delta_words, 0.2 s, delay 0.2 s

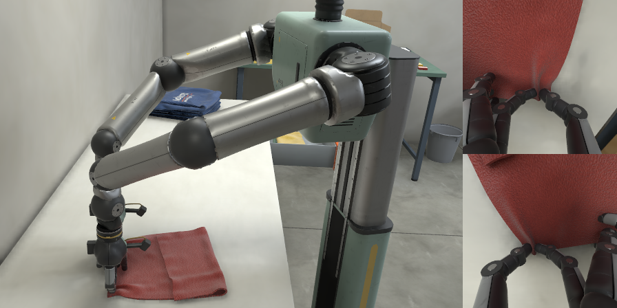R -297 807 1129, 0 100 1, 8 1 -100, 2, tips 0 -21 144, 23 97 134, 0 -2 144, -23 99 133. L -261 805 954, -1 100 -1, 12 -1 -99, 1, tips 0 8 144, 23 -78 145, 0 -11 145, -23 -78 145. Base. Camera 1625, 2 41 91, 100 -5 0

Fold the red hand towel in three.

R right 3 up 1 away 1 tipaway 0 close 2t500525489i500490506m500469476r500489508 L right 3 up 2 tipaway 0 close 1t500476486i500501500m500535477r500500500 B500500500
